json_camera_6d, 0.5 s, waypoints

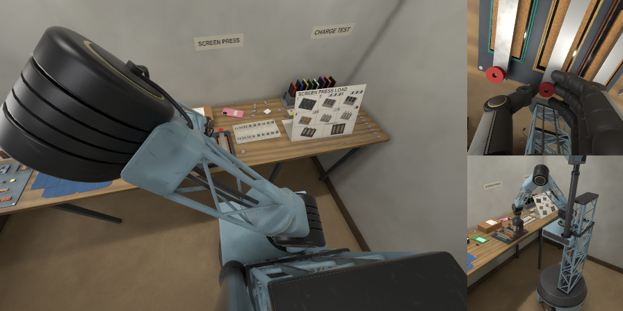R -139 23 865, -1 52 85, 88 -39 25, 27, tips 0 -24 175, 30 19 177, 0 26 179, -30 18 177. Base. Camera 806, 0 -53 -85
{"arm": {"position": [-0.139, 0.023, 0.865], "rotation": [-0.467, -0.758, 0.455, 0.884, -0.395, 0.251], "gripper": 0.027, "thumb": [0.000, -0.024, 0.175], "index": [0.030, 0.019, 0.177], "middle": [0.000, 0.026, 0.179], "ring": [-0.030, 0.018, 0.177]}, "base": [0.000, 0.000, 0.000]}

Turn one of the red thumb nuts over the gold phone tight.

{"arm": {"position": [-0.139, 0.025, 0.865], "rotation": [-0.165, -0.840, 0.516, 0.986, -0.136, 0.094], "gripper": 0.009, "thumb": [0.000, -0.005, 0.169], "index": [0.030, 0.011, 0.175], "middle": [0.000, 0.008, 0.173], "ring": [-0.030, 0.009, 0.174]}, "base": [0.000, 0.000, 0.001]}
